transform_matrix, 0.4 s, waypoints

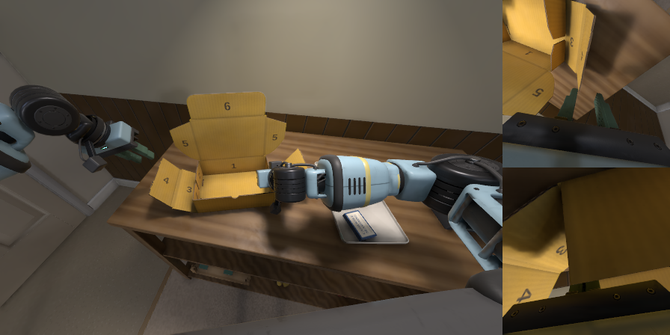R 578 -118 52, 76 2 -65, -2 100 0, 2. L 593 259 154, 37 -27 -89, 2 96 -28, 32. Base. Head -7 46. Camera 197 -10 481, 69 -8 -72, -12 -99 0
right matrix: -0.653 -0.023 0.757 0.578 -0.012 1.000 0.020 -0.118 -0.758 0.004 -0.653 0.052; gripper: 0.002
left matrix: -0.928 0.022 0.372 0.593 -0.086 0.959 -0.271 0.259 -0.363 -0.283 -0.888 0.154; gripper: 0.032
base: 0.000 0.000 0.000
head: -0.119 0.800

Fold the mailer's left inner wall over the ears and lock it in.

right matrix: -0.659 -0.024 0.752 0.578 -0.015 1.000 0.018 -0.118 -0.752 0.001 -0.659 0.043; gripper: 0.004
left matrix: -0.921 0.014 0.390 0.618 -0.170 0.885 -0.433 0.269 -0.351 -0.465 -0.813 0.092; gripper: 0.035
